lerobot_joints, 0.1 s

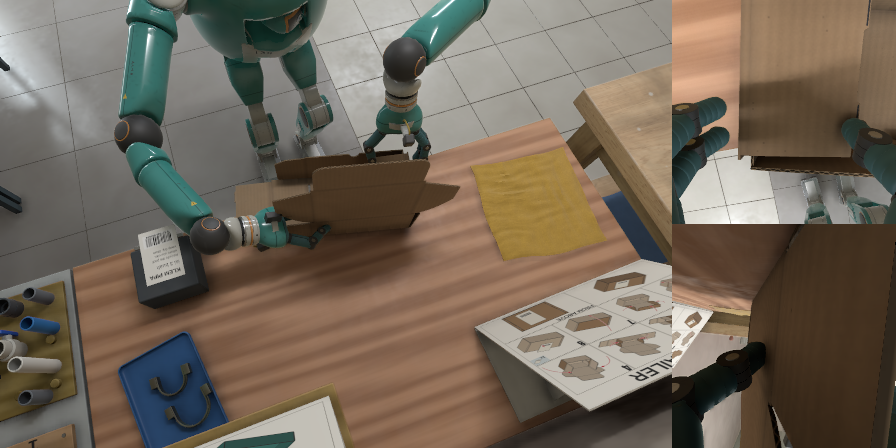R joints 89 50 -36 61 -54 69 8, 673 -86 840, 7 92 -38, -99 1 -16, 0, tips 0 -19 143, 12 -2 143, -12 -7 142. L joints 126 59 -76 93 -92 84 -44, 616 110 879, 29 -5 -96, -28 -96 -4, 80, tips 0 50 145, 12 -48 147, -12 -47 147. Torso joints 304. Base. Camera 975 -185 1646, -33 14 -93, 38 93 1
{"right_j1.pos": 89.2, "right_j2.pos": 50.3, "right_j3.pos": -36.4, "right_j4.pos": 60.6, "right_j5.pos": -54.2, "right_j6.pos": 69.5, "right_j7.pos": 7.9, "right_grip.pos": 0, "right_thumb_x.pos": 0.0, "right_thumb_y.pos": -19.1, "right_thumb_z.pos": 143.1, "right_index_x.pos": 11.5, "right_index_y.pos": -1.8, "right_index_z.pos": 143.1, "right_middle_x.pos": -11.5, "right_middle_y.pos": -6.9, "right_middle_z.pos": 141.7, "left_j1.pos": 126.4, "left_j2.pos": 59.1, "left_j3.pos": -75.9, "left_j4.pos": 92.9, "left_j5.pos": -91.9, "left_j6.pos": 84.1, "left_j7.pos": -43.6, "left_grip.pos": 64, "left_thumb_x.pos": 0.0, "left_thumb_y.pos": 50.1, "left_thumb_z.pos": 145.4, "left_index_x.pos": 11.5, "left_index_y.pos": -47.6, "left_index_z.pos": 146.8, "left_middle_x.pos": -11.5, "left_middle_y.pos": -47.3, "left_middle_z.pos": 146.9, "t1.pos": 303.6, "forward.pos": 0.0, "left.pos": 0.0, "turn_left.pos": 0.0}

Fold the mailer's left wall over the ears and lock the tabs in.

{"right_j1.pos": 88.7, "right_j2.pos": 49.5, "right_j3.pos": -37.3, "right_j4.pos": 59.6, "right_j5.pos": -54.8, "right_j6.pos": 70.3, "right_j7.pos": 7.6, "right_grip.pos": 0, "right_thumb_x.pos": 0.0, "right_thumb_y.pos": 5.5, "right_thumb_z.pos": 131.5, "right_index_x.pos": 11.5, "right_index_y.pos": -14.1, "right_index_z.pos": 136.0, "right_middle_x.pos": -11.5, "right_middle_y.pos": -17.4, "right_middle_z.pos": 135.2, "left_j1.pos": 122.3, "left_j2.pos": 62.0, "left_j3.pos": -72.8, "left_j4.pos": 92.1, "left_j5.pos": -88.4, "left_j6.pos": 78.6, "left_j7.pos": -49.1, "left_grip.pos": 52, "left_thumb_x.pos": 0.0, "left_thumb_y.pos": 45.0, "left_thumb_z.pos": 145.4, "left_index_x.pos": 11.5, "left_index_y.pos": -47.5, "left_index_z.pos": 146.9, "left_middle_x.pos": -11.5, "left_middle_y.pos": -47.7, "left_middle_z.pos": 146.9, "t1.pos": 303.1, "forward.pos": 0.0, "left.pos": 0.0, "turn_left.pos": 0.0}
